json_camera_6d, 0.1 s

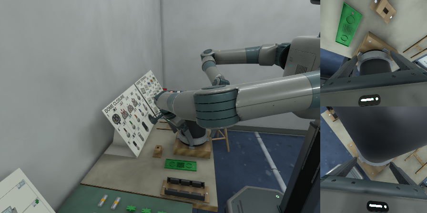R 236 126 943, -32 93 18, -52 -33 78, 128. L 119 157 885, 40 72 57, -52 -34 79, 128. Base. Camera 601, -4 -91 -41
{"right": {"position": [0.236, 0.126, 0.943], "rotation": [-0.787, -0.160, -0.596, -0.525, -0.335, 0.783], "gripper": 0.128}, "left": {"position": [0.119, 0.157, 0.885], "rotation": [-0.755, 0.612, -0.236, -0.518, -0.336, 0.786], "gripper": 0.128}, "base": [0.000, 0.000, 0.000]}

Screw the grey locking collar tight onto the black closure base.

{"right": {"position": [0.221, 0.119, 0.959], "rotation": [-0.572, -0.069, -0.817, -0.789, -0.225, 0.571], "gripper": 0.128}, "left": {"position": [0.134, 0.164, 0.868], "rotation": [-0.541, 0.705, -0.459, -0.785, -0.227, 0.577], "gripper": 0.128}, "base": [0.000, 0.000, 0.000]}
